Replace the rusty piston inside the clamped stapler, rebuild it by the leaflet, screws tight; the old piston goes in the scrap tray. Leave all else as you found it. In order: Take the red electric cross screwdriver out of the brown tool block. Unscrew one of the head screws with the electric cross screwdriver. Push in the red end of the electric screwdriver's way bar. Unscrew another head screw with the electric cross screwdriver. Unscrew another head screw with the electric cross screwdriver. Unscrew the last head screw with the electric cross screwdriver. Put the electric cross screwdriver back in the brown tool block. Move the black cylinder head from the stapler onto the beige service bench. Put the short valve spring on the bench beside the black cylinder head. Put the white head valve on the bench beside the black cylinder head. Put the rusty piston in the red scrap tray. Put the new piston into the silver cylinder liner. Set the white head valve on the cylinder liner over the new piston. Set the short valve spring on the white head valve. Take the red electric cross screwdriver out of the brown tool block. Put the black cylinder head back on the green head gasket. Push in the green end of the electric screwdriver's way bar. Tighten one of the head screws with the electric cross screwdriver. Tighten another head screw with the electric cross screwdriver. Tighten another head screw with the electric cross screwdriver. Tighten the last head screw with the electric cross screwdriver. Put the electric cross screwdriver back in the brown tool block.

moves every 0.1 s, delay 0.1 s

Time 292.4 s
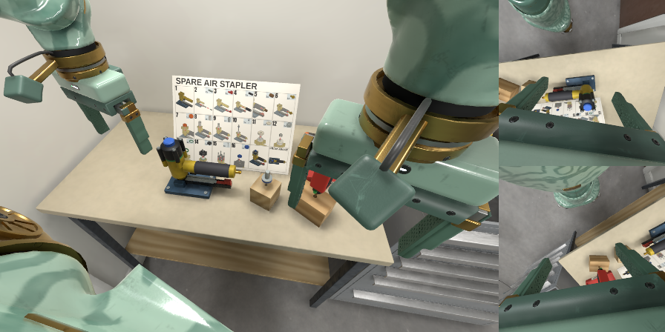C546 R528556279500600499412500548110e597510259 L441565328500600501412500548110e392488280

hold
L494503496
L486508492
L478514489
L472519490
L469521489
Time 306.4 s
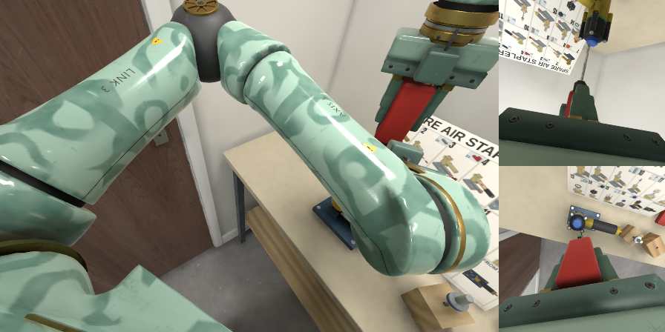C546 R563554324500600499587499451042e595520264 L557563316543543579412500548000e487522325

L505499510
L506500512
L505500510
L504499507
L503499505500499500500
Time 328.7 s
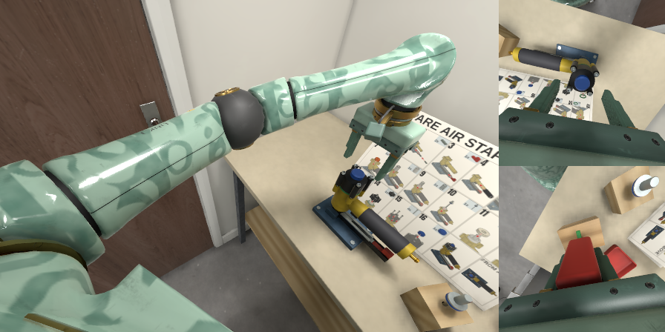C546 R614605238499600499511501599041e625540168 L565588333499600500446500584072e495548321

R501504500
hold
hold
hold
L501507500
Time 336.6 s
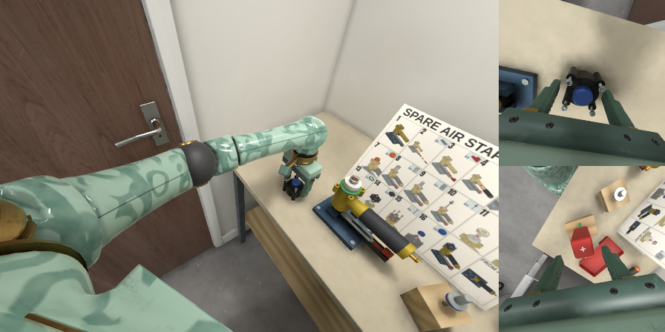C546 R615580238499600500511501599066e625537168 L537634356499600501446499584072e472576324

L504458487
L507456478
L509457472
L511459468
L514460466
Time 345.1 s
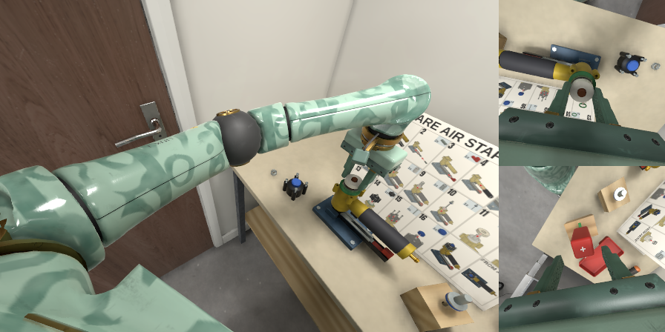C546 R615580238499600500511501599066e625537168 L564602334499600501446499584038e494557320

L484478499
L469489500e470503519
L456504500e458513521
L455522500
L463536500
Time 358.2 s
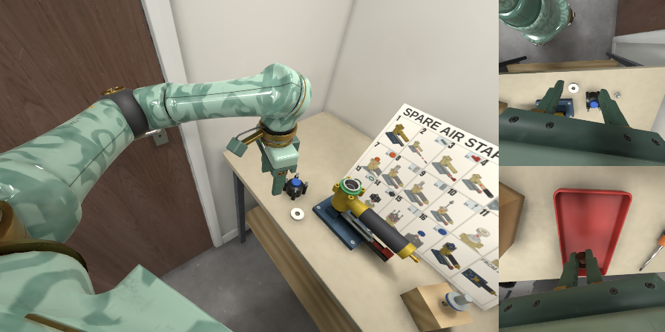C546 R651629246516597482573501569013e631546191 L513596329499600500471499596060e443555335

R495522505
R497513502
hold
hold
R500499500
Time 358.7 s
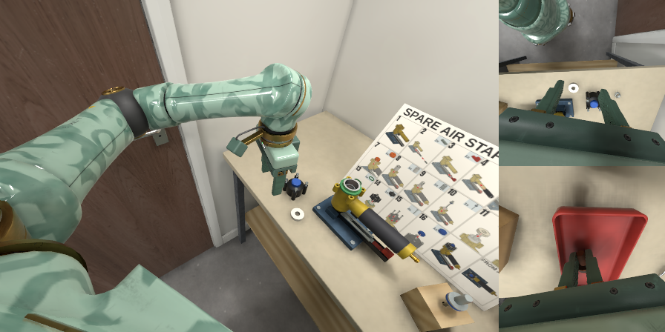C546 R649638248516597482573501569013e631550195 L513596329499600500471499596060e443555335

R500499500500500500510
R500499500500500500509
hold
hold
R500498500
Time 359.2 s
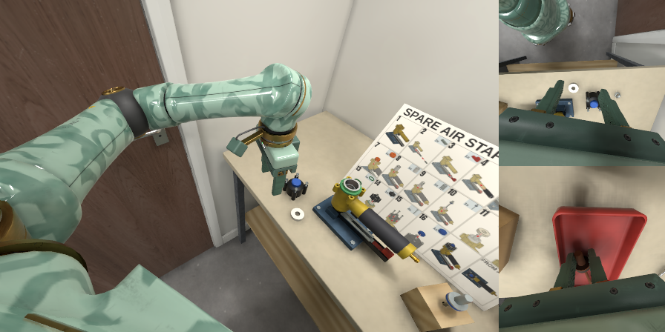C546 R649638248516597482573501569022e631550195 L513596329499600500471500596060e443555335

R499489501
R497479502
R494468504
R491461506500500501514
R485456508501500501500
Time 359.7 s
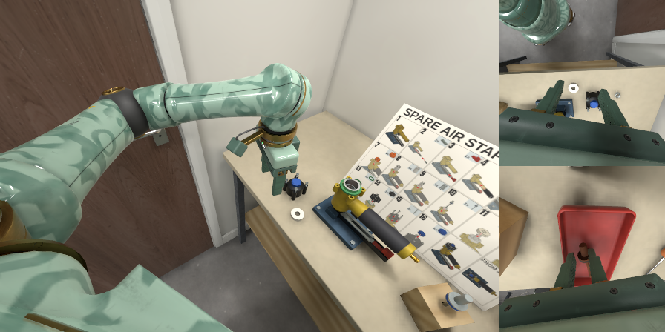C546 R648632249516597482573501569022e631547193 L513596329499600500471500596060e443555335

R479455510502500502500
R472457512503500503500
R466461514503500504500
R459470517503500504500
R454478520504500505500
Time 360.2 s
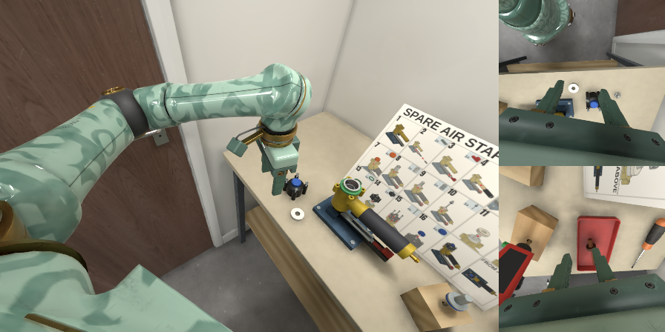C546 R635607255512598487572500569036e632540191 L513596329499600500471500596060e443555335

R450486522505500505500e501496519
R449492522505500506500e501497522
R450496522505500506500
R452500521505500505500
R462504517504500504500
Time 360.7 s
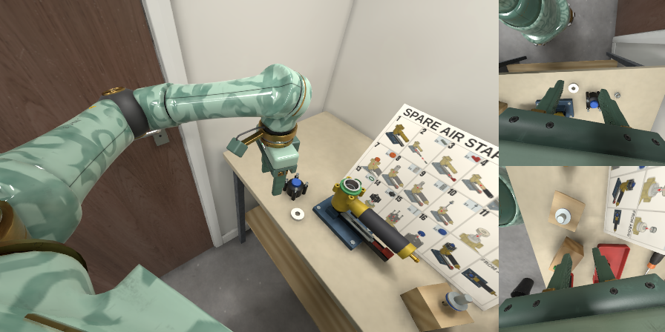C546 R610600266504600495572501569036e632539201 L513596329499600500471500596060e443555335

R474508511503500503500
R487506505502500502500
hold
hold
R499500499
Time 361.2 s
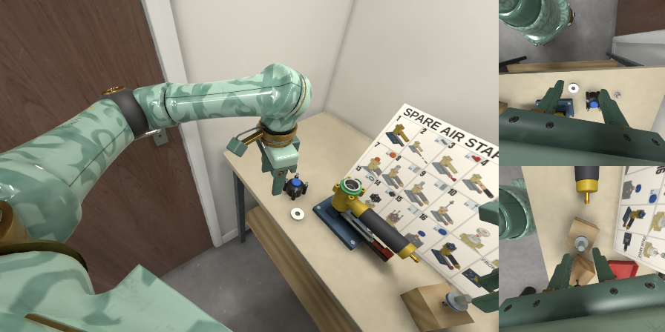C546 R599602271500600499572501569036e632541207 L513596329499600500471499596060e443555335

R499502500
R499511500
R499521500
R499526500
R499524500
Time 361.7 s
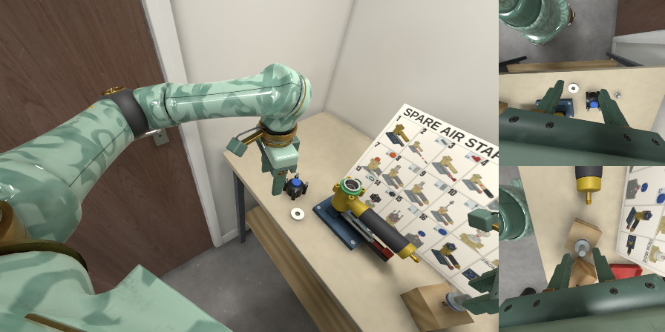C546 R598609271500600499572501569036e632543208 L513596329499600500471500596060e443555335

R499515499
hold
hold
hold
R500499500500500500464
hold
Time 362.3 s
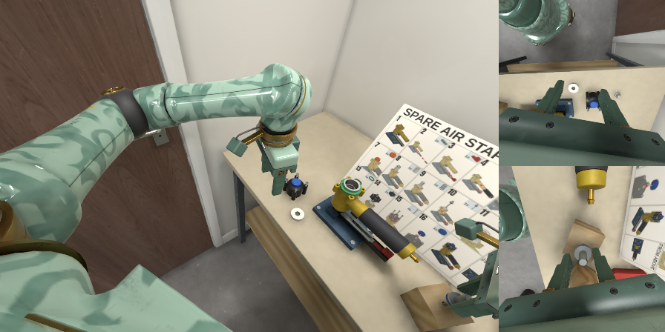C546 R598614271500600499572501569036e631547208 L513596329499600500471499596060e443555335

hold
hold
hold
hold
R500489500
R500477500
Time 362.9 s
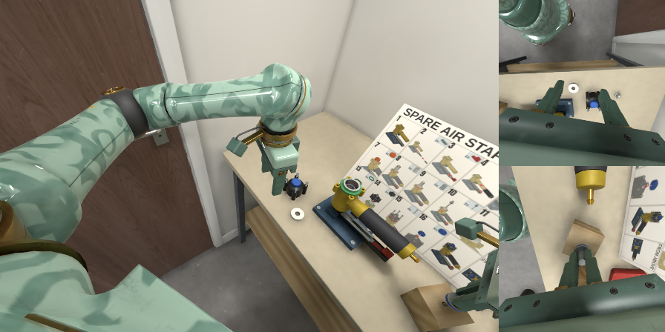C546 R598614271500600499572501569012e631546208 L513596329499600500471500596060e443555335

R500468500
R499464499
R498462501
R497460504
R492458514
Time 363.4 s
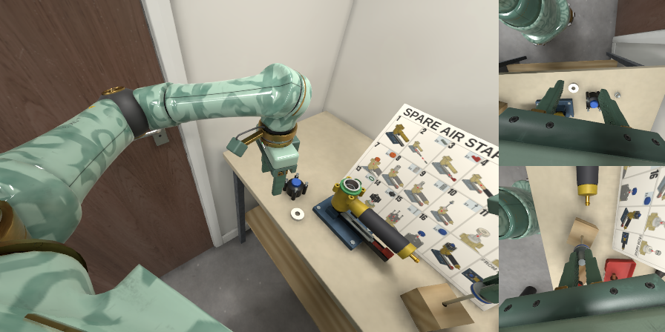C546 R598596271500600499572500569012e632540208 L513596329499600500471499596060e443555335

R486457525
R481461534
R478467539
R476475543
R474483546
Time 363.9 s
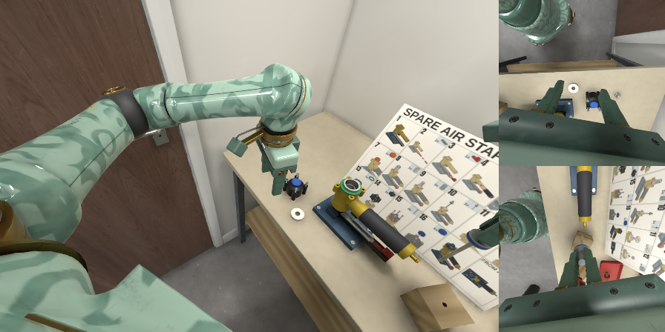C546 R590577285500600499572501569012e628529224 L513596329499600500471499596060e443555335

R473490548
R473494549
R473496549
R473496549
R473498548
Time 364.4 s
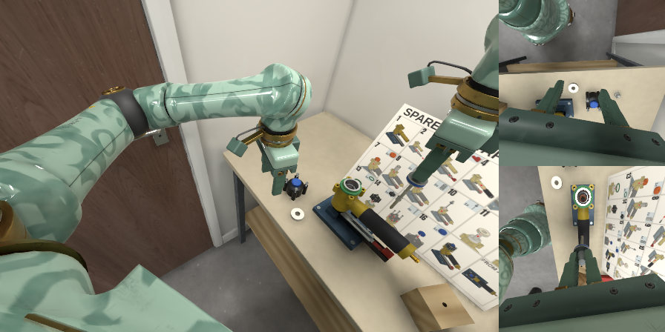C546 R575571313500600498572502569012e613524250 L513596329499600500471499596060e443555335

R475502545
R482508534
R489511522
R495508511
hold
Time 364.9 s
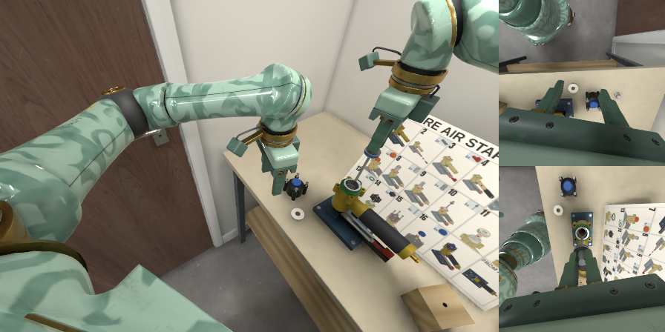C546 R565574331500600498572501569012e594524266 L513596329499600500471499596060e443555335

hold
hold
R501509499
R501519499
R501527499
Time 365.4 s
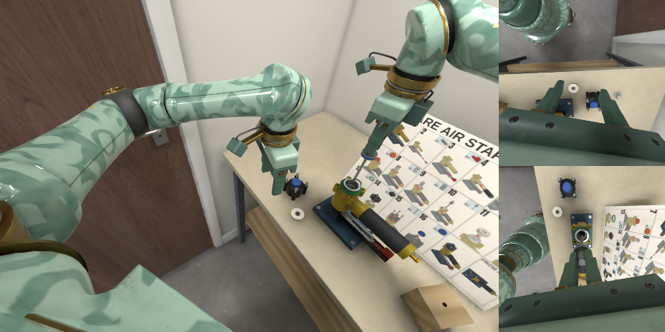C546 R565577332500600499572501569012e594526266 L513596329499600500471500596060e443555335

R500532499
R500535499
R500535499
R500529499
R499522499
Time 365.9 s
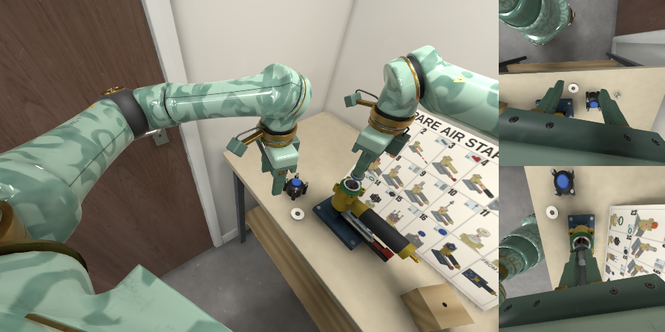C546 R565595331500600499572501569012e596536267 L513596329499600500471500596060e443555335

R499511499
hold
hold
R500499500
hold
R499501500
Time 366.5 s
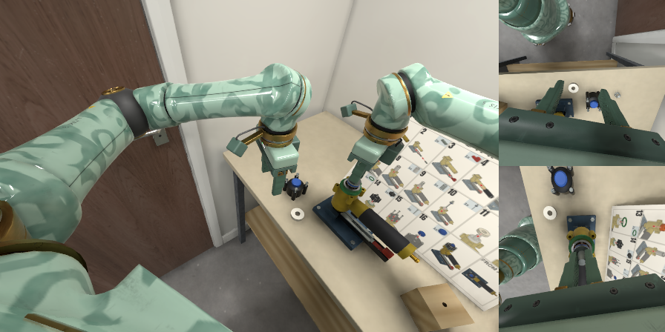C546 R565599331500600499572501569012e596540267 L513596329499600500471500596060e443555335

R499503499
R499504499
R500505500
R500505500
R500505500
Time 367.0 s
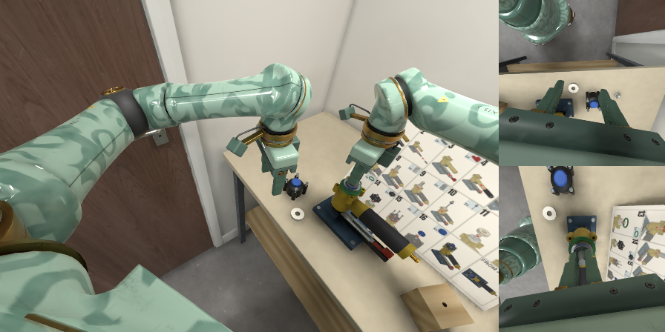C546 R564601331500600499572501569012e595541267 L513596329499600500471500596060e443555335

R500506499
R500507500
R500508500
R500509500
R500509500
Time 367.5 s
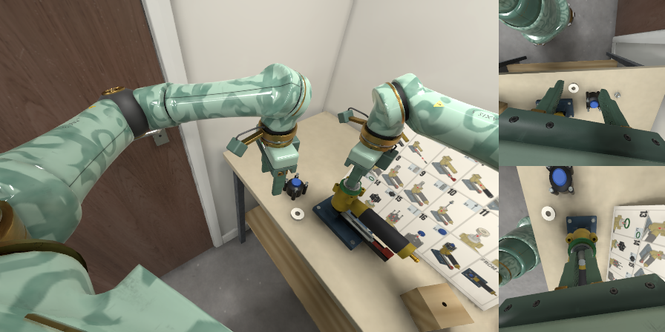C546 R565603332500600499572501569012e595542267 L513596329499600500471499596060e443555336

R500509499
R500510499e500510499
R500512499
R500500500
hold
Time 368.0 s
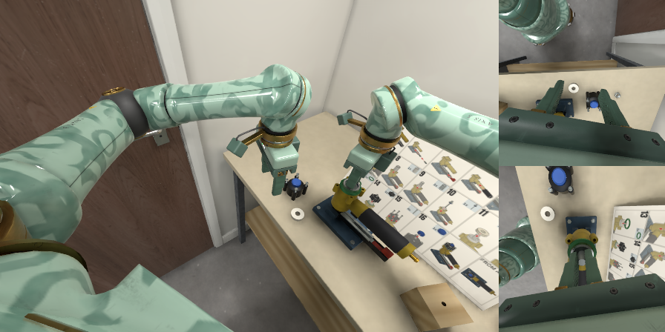C545 R565604332500600499572500569012e595544267 L513597329499600500471499596060e443555336

hold
hold
hold
hold
R500500500500500500524
hold
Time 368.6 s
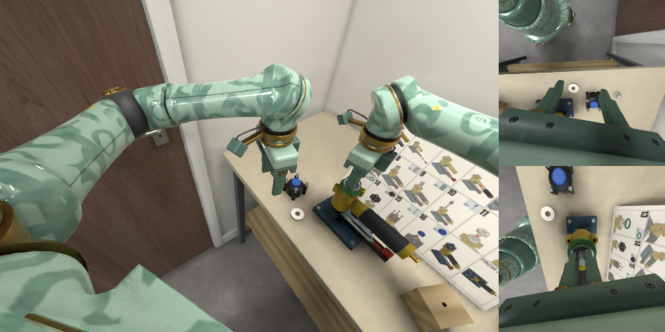C546 R565604332500600499572501569012e595544267 L513597329499600500471499596060e443555335

hold
hold
R500494499 L503504500500500500496
R500484499 L509512501
R502476494500499501530 L516522502
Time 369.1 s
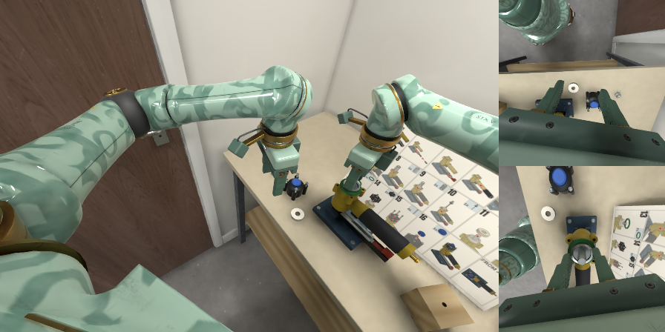C546 R565603332500600499572501569036e595543267 L514597329499600500471500596060e443556335

R507474484500497501500 L524532503
R514476472500494500500 L529539503
R521482460500492500500 L531541503e527533487
R525487452500490500500 L529541504e527532484
R526490450499489500500 L527540504
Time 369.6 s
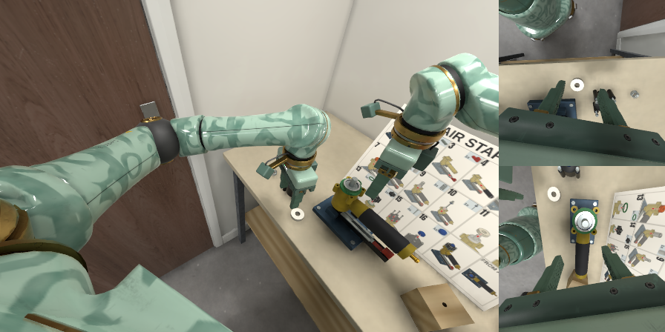C546 R572591318500600500565500576066e606536258 L528617331498600500472500596056e455568331

R525491450499489500500 L522535503
R525492449499490500500 L514529502
R525492449499490500500 L508520501
R525492449499489501500
R526492449499489501500 L501502499
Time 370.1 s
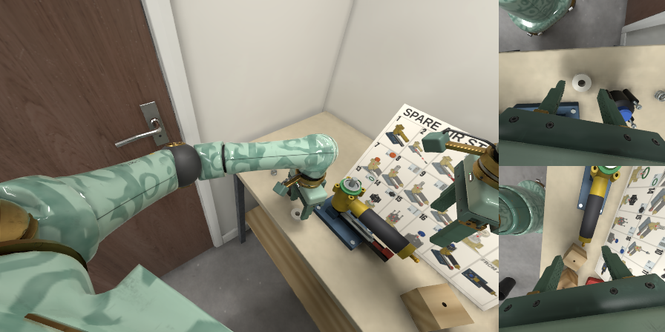C546 R585586292500600500549500587066e624532235 L536632333498600500472500596056e465578324

R526492449499490500500
R525492449499490500500
R525492449499489500500
R526492449499489500500
R526492449499490500500
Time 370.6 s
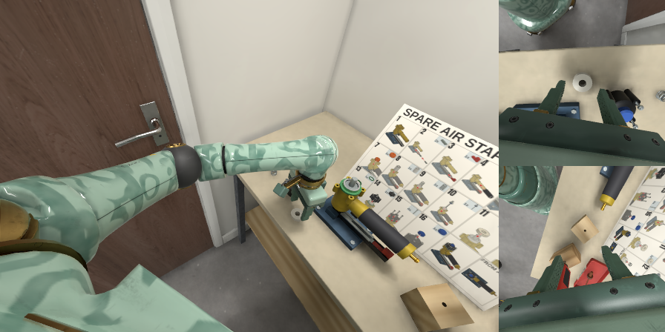C546 R599582265499600500531500595066e632531204 L536632333499600500472499596056e465579324

R525493450499490500500
R524495451499489500500
R522499457499491500500
R516505467499493499500
R510507480499496499500
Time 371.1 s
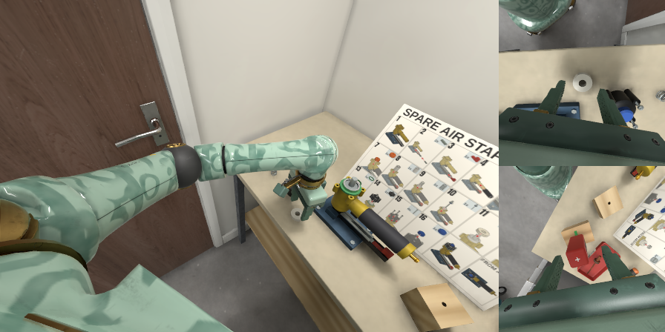C546 R611580241498600500514500599066e627536173 L536632333499600500472499596056e465579324

R504504491
hold
R500500500499500500500
hold
hold
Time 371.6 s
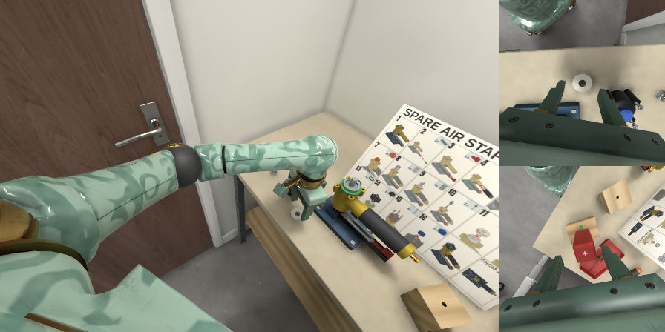C546 R613582238499600499512501599066e625538168 L536632333499600500472499596056e465579324

L500509501
L500518502
L500521501
L500519500
L500512499
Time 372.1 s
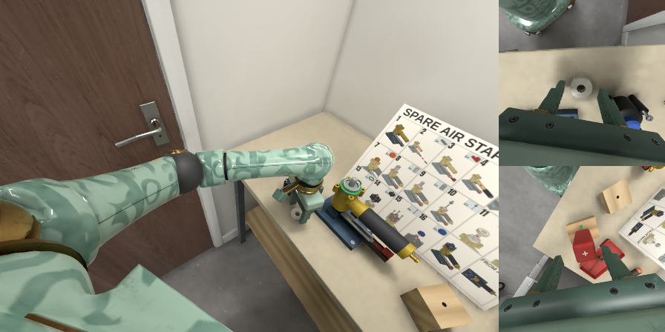C546 R613582238499600499512501599066e625538168 L536639334499600500472499596056e465582322

hold
hold
L500499500500500500477
hold
hold
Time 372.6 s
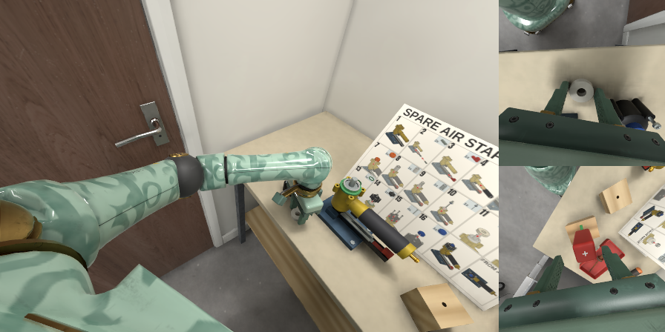C546 R613582238499600499512501599066e625538168 L536642333499600500472499596038e465583321

hold
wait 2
L500489500
L501476500
L503462500
L505454499
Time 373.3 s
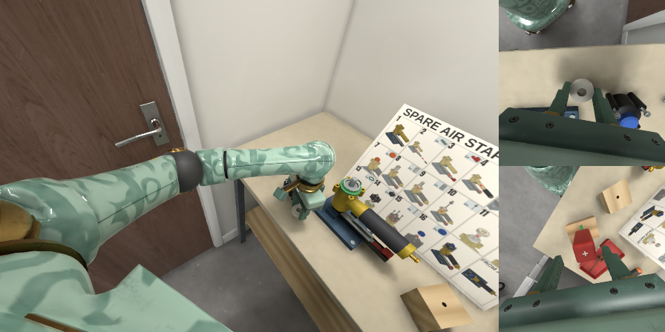C546 R613582238499600499512501599066e625538168 L536635333499600501472499596038e465581323

L507449499
L509448500
L511449500e513469510
L513450500500500500500e516469507
L520453500
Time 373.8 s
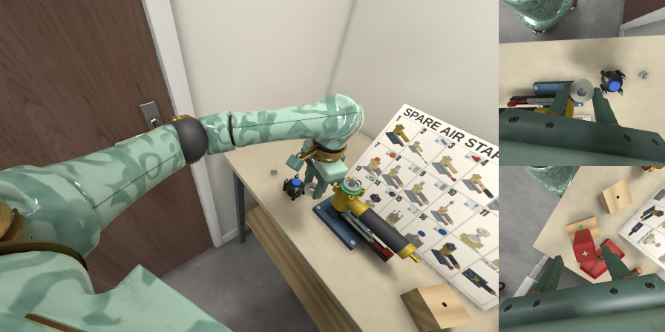C546 R613582238499600499512501599066e625538168 L541608333499600500472499596038e470566329

L528459500
L538471499
L544483499
L538494499
L526502500
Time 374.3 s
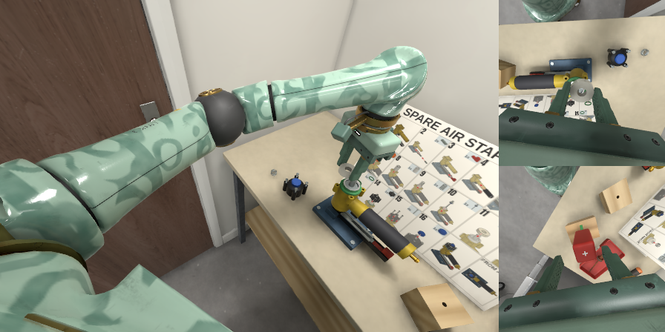C546 R613582238499600499512501599066e625538168 L559591333498600500472500596038e488551325

L512506501
L503508500
L500508500
L500506500
hold
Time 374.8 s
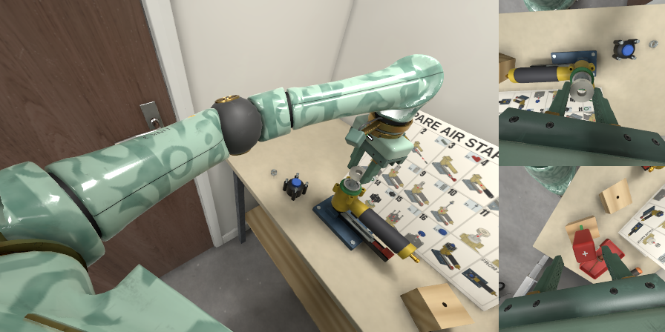C546 R613582238499600499512501599066e625538168 L564595334499600501472499596038e495551321

hold
hold
L499501499
L499503499
L499505500
L499505500
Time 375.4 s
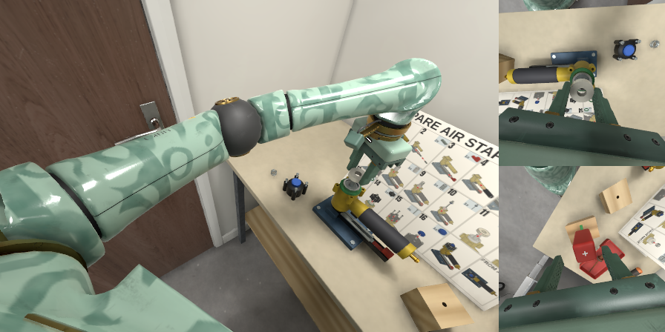C546 R613582238499600499512501599066e625538168 L564596333499600501472499596038e494552321

L499505500
L499505500
L499505500
L500505500
L500505499
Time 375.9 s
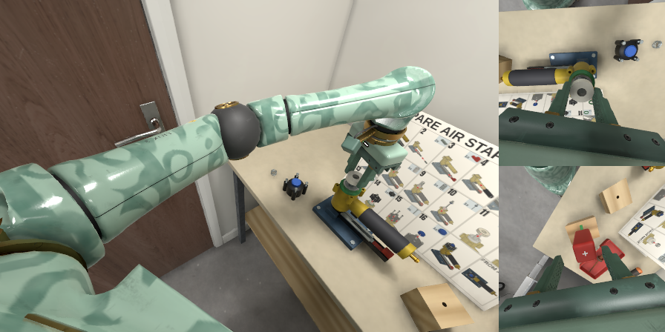C546 R613582238499600499512501599066e625538168 L564599333499600501471499596038e494554321

L500505499
L499505500
L499505500
L500505500
L500505500
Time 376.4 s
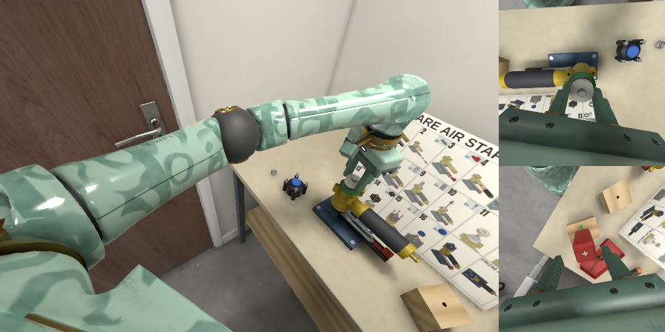C546 R613582238499600499512501599066e625538168 L564602333499600501472499596038e494556320

L500505499
L499505499
L500499500
hold
L500500499
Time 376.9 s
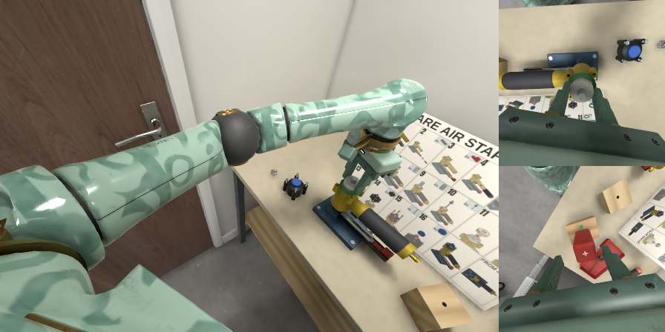C546 R613582238499600499512501599066e625538168 L564603334499600501472499596038e494557320

L499500499
hold
hold
L500499500500500500518
hold
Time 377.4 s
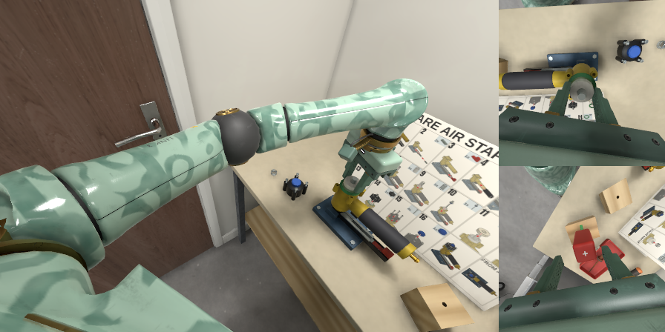C546 R613582238499600499512501599066e625538168 L564603333499600501472499596038e494557320

L500500499
L499500499
L499499499
L499491500
L499481500500500500484
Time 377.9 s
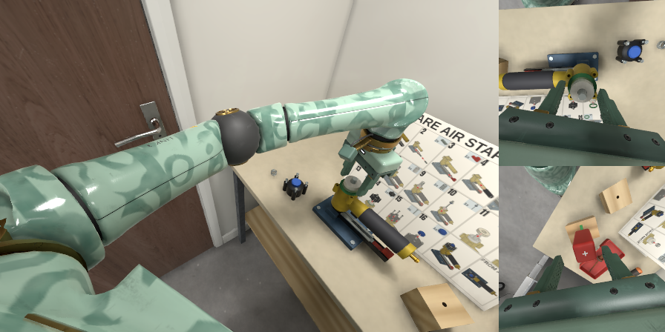C546 R613582238499600499512501599066e625538168 L564603333499600501472499596056e494557320

L495474505
L489471511
L479480520
L470493529
L466508533
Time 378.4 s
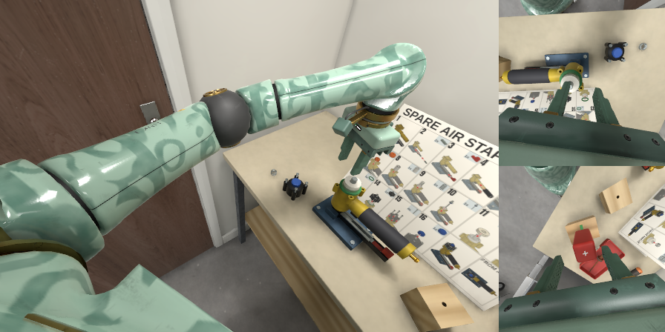C546 R613582238499600499512501599066e625538168 L558592340499600501472499596040e490550324

L467520532
L469529530
L471532529
L471534528
L471535528
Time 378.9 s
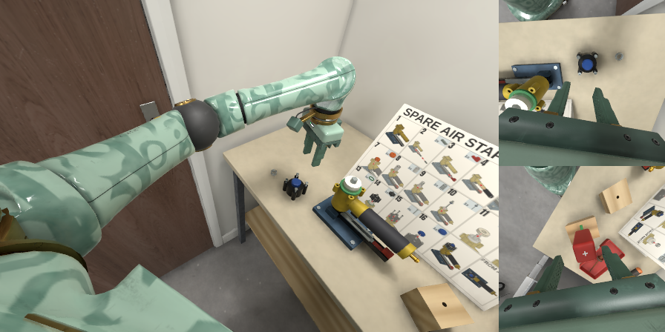C546 R613582238499600499512501599066e625538168 L541604356499600500472500596040e475558330

L471535528
L472534528
L473533526
L476533523
L482529518
